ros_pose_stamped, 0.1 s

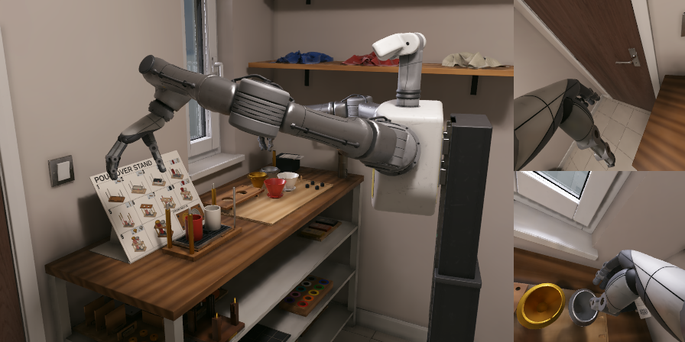R 698 -684 1043, 0 1 -100, 80 -59 -1, 25, tips 15 30 134, 26 72 135, 6 72 136, -11 43 71. L 676 408 1229, 0 0 -100, -71 -71 0, 104, tips 9 10 133, 25 -112 135, 7 -113 135, -11 -113 131. Base. Camera -7 1433 1564, 32 -91 -27, -94 -33 -1
right_pose: {position: {x: 0.6975, y: -0.6842, z: 1.0435}, orientation: {x: -0.893, y: -0.450, z: -0.001, w: 0.007}}
right_gripper: {position: 0.0255}
right_thumb: {thumb_x: 0.0151, thumb_y: 0.0299, thumb_z: 0.1344}
right_index: {index_x: 0.0258, index_y: 0.0716, index_z: 0.1354}
right_middle: {middle_x: 0.0065, middle_y: 0.0716, middle_z: 0.1356}
right_ring: {ring_x: -0.0107, ring_y: 0.0432, ring_z: 0.0712}
left_pose: {position: {x: 0.6764, y: 0.4078, z: 1.2294}, orientation: {x: 0.924, y: -0.383, z: -0.001, w: 0.001}}
left_gripper: {position: 0.1037}
left_thumb: {thumb_x: 0.0088, thumb_y: 0.0099, thumb_z: 0.1331}
left_index: {index_x: 0.0249, index_y: -0.1125, index_z: 0.1348}
left_middle: {middle_x: 0.0065, middle_y: -0.1126, middle_z: 0.1353}
left_ring: {ring_x: -0.0114, ring_y: -0.1131, ring_z: 0.1313}
base: {forward: 0.0000, left: 0.0000, turn_left: 0.000}

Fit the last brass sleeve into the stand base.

right_pose: {position: {x: 0.6960, y: -0.7380, z: 1.0380}, orientation: {x: -0.904, y: -0.427, z: -0.001, w: 0.003}}
right_gripper: {position: 0.0253}
right_thumb: {thumb_x: 0.0153, thumb_y: 0.0298, thumb_z: 0.1344}
right_index: {index_x: 0.0258, index_y: 0.0710, index_z: 0.1354}
right_ring: {ring_x: -0.0107, ring_y: 0.0432, ring_z: 0.0713}
left_pose: {position: {x: 0.6764, y: 0.4080, z: 1.2294}, orientation: {x: 0.924, y: -0.383, z: -0.001, w: 0.002}}
base: {forward: 0.0000, left: -0.0001, turn_left: 0.000}
